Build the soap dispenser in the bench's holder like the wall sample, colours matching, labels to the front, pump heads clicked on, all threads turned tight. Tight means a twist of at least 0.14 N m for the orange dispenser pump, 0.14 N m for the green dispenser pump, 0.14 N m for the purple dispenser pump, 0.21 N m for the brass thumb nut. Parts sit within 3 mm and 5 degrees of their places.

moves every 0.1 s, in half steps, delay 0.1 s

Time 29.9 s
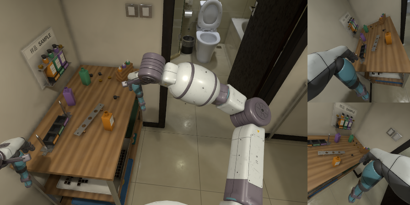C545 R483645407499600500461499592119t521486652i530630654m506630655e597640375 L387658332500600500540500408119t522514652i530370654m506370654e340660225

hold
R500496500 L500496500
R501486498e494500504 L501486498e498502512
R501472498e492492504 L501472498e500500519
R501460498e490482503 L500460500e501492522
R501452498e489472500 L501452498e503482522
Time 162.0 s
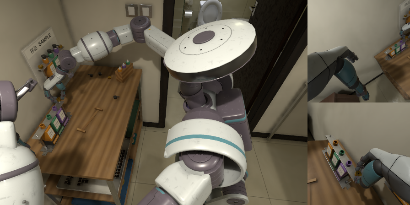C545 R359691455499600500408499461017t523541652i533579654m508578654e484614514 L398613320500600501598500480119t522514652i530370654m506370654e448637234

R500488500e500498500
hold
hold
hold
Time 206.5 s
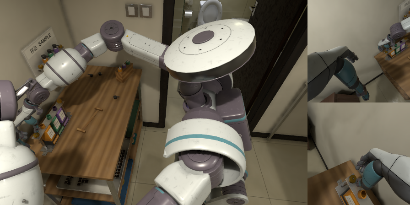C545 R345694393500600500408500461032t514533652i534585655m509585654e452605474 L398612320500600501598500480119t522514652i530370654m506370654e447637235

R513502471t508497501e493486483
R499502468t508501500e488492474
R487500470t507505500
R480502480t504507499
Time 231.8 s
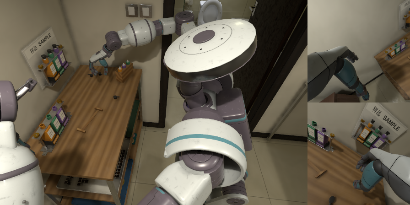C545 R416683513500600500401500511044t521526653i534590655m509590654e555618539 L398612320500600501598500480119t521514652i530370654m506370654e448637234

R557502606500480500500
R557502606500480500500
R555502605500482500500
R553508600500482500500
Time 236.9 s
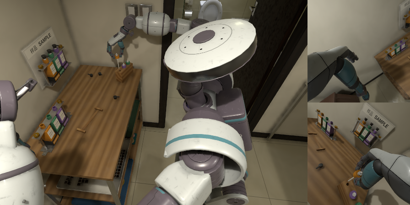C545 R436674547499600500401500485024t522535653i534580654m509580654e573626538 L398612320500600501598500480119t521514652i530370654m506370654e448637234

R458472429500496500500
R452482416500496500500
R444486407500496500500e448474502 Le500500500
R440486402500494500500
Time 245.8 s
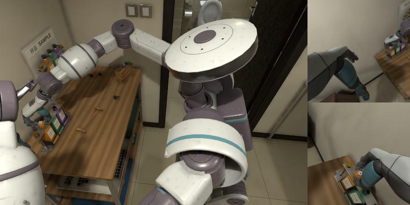C545 R353692407496600501408497460024t522534653i533580654m509578652e462611491 L399612319500600501598501480119t521514652i530370654m506370654e448637234

R499498502
R499484502e501486498
R499482502
hold
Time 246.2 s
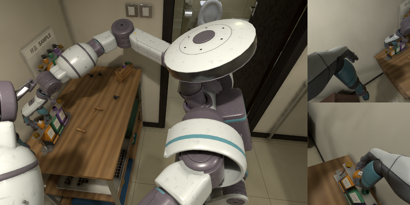C545 R353691407497600501408497460024t522535653i533580654m509579654e462610491 L398613320500600501598500480119t522514652i530370654m506370654e448637234

hold
hold
hold
R496510501499502497500
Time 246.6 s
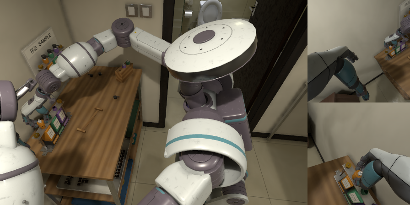C545 R353689407497600501408498460024t522535653i533580654m509579654e462609491 L398612320500600501598500480119t522514652i530370654m506370654e448637234

R495518502t499516496
R495522502499500497500
R497520501
R500512500
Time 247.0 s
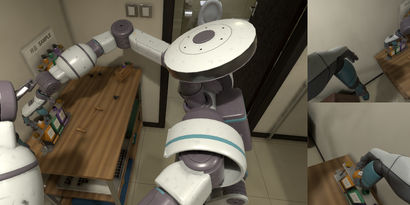C545 R352693407498600500408499461024t521535653i533580654m509579654e461611490 L398613320500600501598500480119t521514652i530370654m506370654e448637234

hold
hold
hold
Rt500508498i500496499m500496499
Rt501500500i500500501m500499500
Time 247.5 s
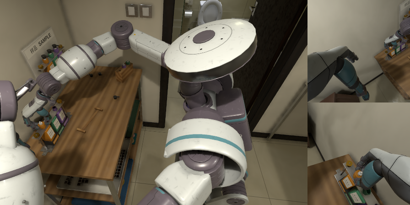C545 R352694407498600501408499461024t521535653i533580654m509579654e461612490 L398612320500600501598500480119t521514652i530370654m506370654e448637234

Rt500499500i500501500m500501500
hold
Rt499500500i500501500m500501500
Rt500499500i500501500m500501500
Rt500495500i500505500m500506500
Rt500493500i500507500m500510500
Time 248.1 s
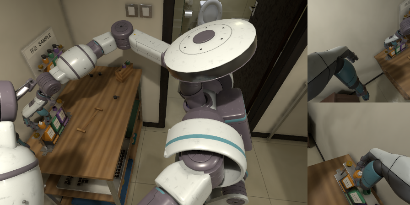C545 R352694407498600500408499461029t521532653i533582654m509581654e461612490 L398612320500600501598500480119t521514652i530370654m506370654e448637234

Rt500495500m500507500
Rt500498500
hold
hold
hold
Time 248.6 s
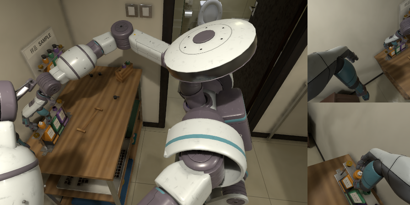C545 R352694407498600500408499461042t521526653i534589654m509589654e461612490 L398612320500600501598500480119t521514652i530370654m506370654e448637234

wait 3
R497498497
R490494492499500497500
R485492482
R485496471e480494472
R483500464t500501500
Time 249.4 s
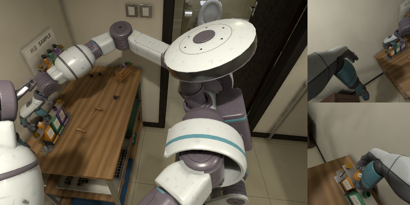C545 R350693405500600500408500461044t521525653i534589654m509589654e460612488 L398612320500600501598500480119t521514652i530370654m506370654e448637234

R479500465
R471500475t501507499
R464500487t500510499
R460502505t499510499
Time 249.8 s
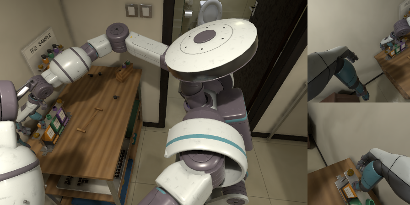C545 R347693399500600500408500461047t524521654i534589654m509589654e456612482 L399612319500600501598500480119t522514652i530370654m506370654e448637234

R463502519t496510499
R474500531t494506499
R488500538t493501500e505500510
R502502541t494497500
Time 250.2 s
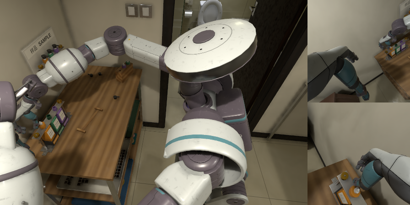C545 R340693403500600500408500461033t522535652i534589654m509589654e454614480 L398613319500600501598500480119t521514652i530370654m506370654e448637234

R515502535t496494501
R527502525t497491501
R536502513t500488502
R539502497t502487502
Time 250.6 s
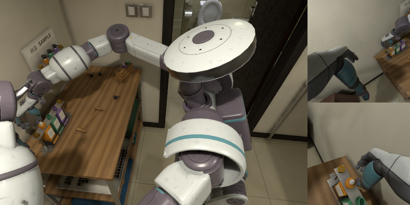C545 R343693408499600500408499461033t516536651i534589654m509589654e457614484 L398613320500600501598500480119t521514652i530370654m506370654e448637234

R536500483t505488502
R525500471t508492501
R514500462t509497501e492488487
R498500459t507501500
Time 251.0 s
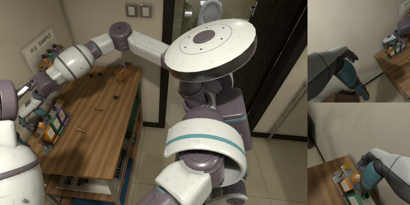C545 R349693404499600500408499460050t520519654i534589654m509589654e459612486 L398612320500600501598500480119t521514652i530370654m506370654e448637234

R484500462t505505500
R469500468t502507500
R460502470t500507500
R451502489t498506500
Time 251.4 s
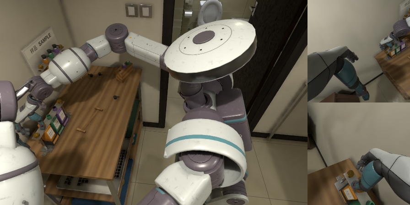C545 R345693398500600500408500461045t525523654i534589654m509589654e455612481 L398612319500600501598500480119t522514652i530370654m506370654e448637234

R449500518t497503499e484514475
R462498546e498510499
R487500565e514508526
R517502559t499499500e525500543
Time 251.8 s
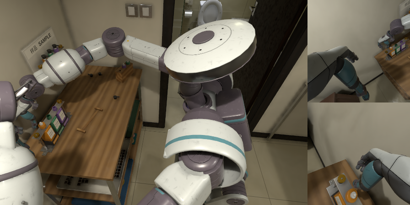C545 R337693402500600500408500460041t522527653i534589654m509589654e452615476 L398613319500600501598500480119t521514652i530370654m506370654e448637234

R542500537
R555498507
R553500487
R541500470
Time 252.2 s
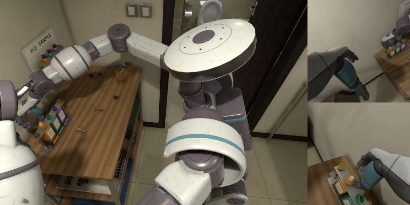C545 R344693409499600500408499461040t517528653i534589654m509589654e458614485 L398612320500600501598500480119t521514652i530370654m506370654e448637234

R526500456t506498501e495484490
R508500450t508502500
R488500451t509506500
R468502459t507511499
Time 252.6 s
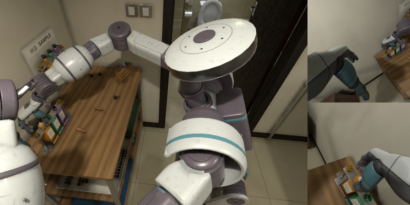C545 R349693402499600500408499460051t521518654i534589654m509589654e458611485 L399612320500600501598500480119t522514652i530370654m506370654e448637234

R453500466t503511499
R449502488t501507499
R449500518t497500500
R463498548e496512499
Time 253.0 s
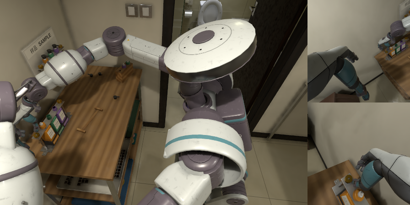C545 R340693397500600500408500460039t525530653i534589654m509589654e453614477 L398613319500600501598500480119t521514652i530370654m506370654e448637234

R487500565e513504524
R515498559t498498500
R543500535
R555502507
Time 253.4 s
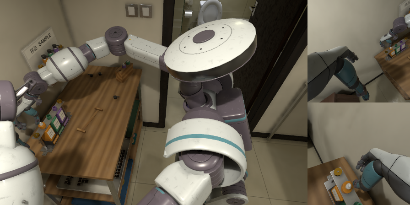C545 R339693408500600500408500461041t522527653i534589654m509589654e455616481 L398612320500600501598500480119t521514652i530370654m506370654e448637234

R553500489
R547500483t503497501e515482518
R543500486t507496501e512484515
R532498493t508499501e510484512
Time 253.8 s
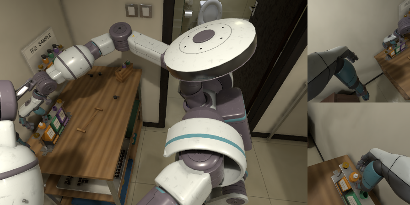C545 R349693408499600500408499460043t517525653i534589654m509589654e459613488 L398613320500600501598500480119t522514652i530370654m506370654e448637234

R518502498t506501501e507496509
Rt501501500
Rt498501500
hold
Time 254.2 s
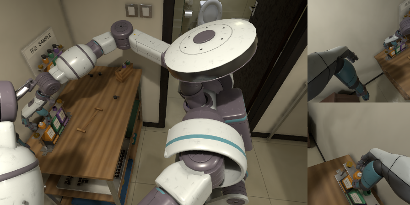C545 R352693407499600500408499461043t524526654i534589654m509589654e461611490 L398612319500600501598500480119t521514652i530370654m506370654e448637234

R500500500t498502500i500499500m500499500
R499500502t499505500i500496500m500496500
R501502504t500505500
Rt500505500i500496500m500496500
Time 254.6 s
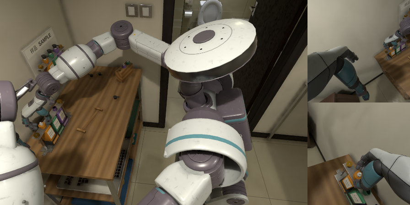C545 R352693407499600500408499461037t521529653i534586654m509587654e461612490 L398612319500600501598500480119t521514652i530370654m506370654e448637234

Rt500505500i500496500m500496500
Rt500505500i500496500m500496500
Rt500501500i500496500m500496500
Rt500499499i500501500m500496500
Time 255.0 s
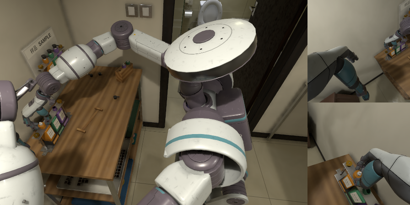C545 R352694407499600500408499461028t521533654i534582655m509582654e461612490 L398612320500600501598500480119t521514652i530370654m506370654e448637234

Rm500496500
Rt500503499i500499500m500501500
R500500500500504500500t501511498i500495499m500498499
R500500500500524500500t501516497i499492498m500496498
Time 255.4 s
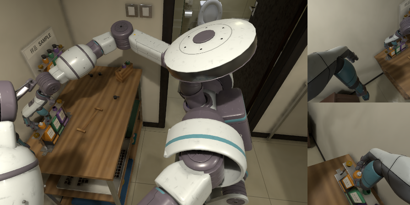C545 R352694407499600500408499461028t521533653i534582655m509581654e461612490 L398613320500600501598500480119t521514652i530370654m506370654e448637234

R500500500501546498500t501512498i499494499
R501500498500560500500t502513497i499493498m499494497e487474476
R498500499502562501500t504515496i499492498m499492497
R498500499502562501500t505518495i498491497m499492497
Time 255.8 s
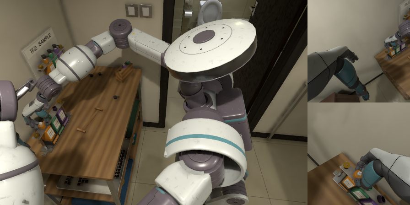C545 R352694407500600499400500491025t519535653i534581654m509580654e460609487 L398613319500600501598500480119t521514652i530370654m506370654e448637234

R497498501502564501500t506520495i498491498m500491497e475484457
R499500502502564501500t507522494i498490497m500490496
R499498502502564501500t508522494
R497500501503564499500e470500447
